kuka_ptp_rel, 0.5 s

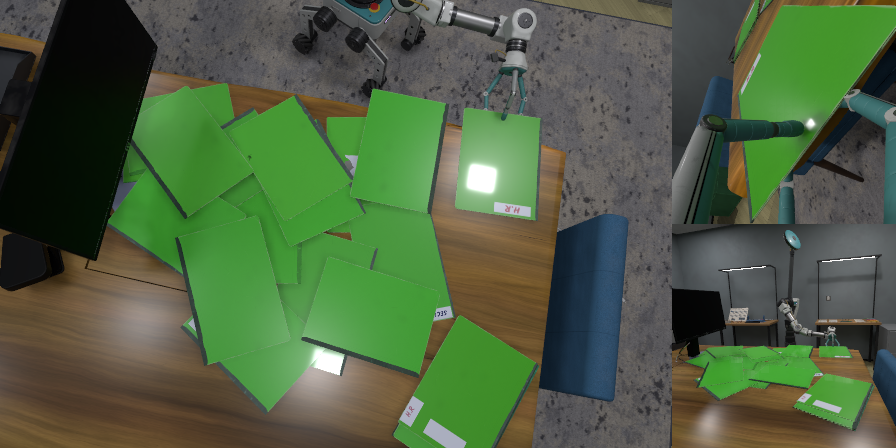R joints 46 13 -44 56 -39 -86 -83, 785 -395 19, 44 -85 -29, -13 26 -96, 54, tips 0 16 187, 34 24 200, -34 24 200. Torso joints 263. Base. Camera 766 -1262 1418, -14 20 -97, 81 59 1

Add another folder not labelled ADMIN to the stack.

PTP_REL {A1 0.46, A2 0.76, A3 0.51, A4 3.16, A5 -0.11, A6 -1.73, A7 -2.52}
GRIP(62.0)
SET_thumb({thumb_x 0.0, thumb_y 5.1, thumb_z -4.1})
SET_middle({middle_x 0.9, middle_y -0.3, middle_z 0.1})
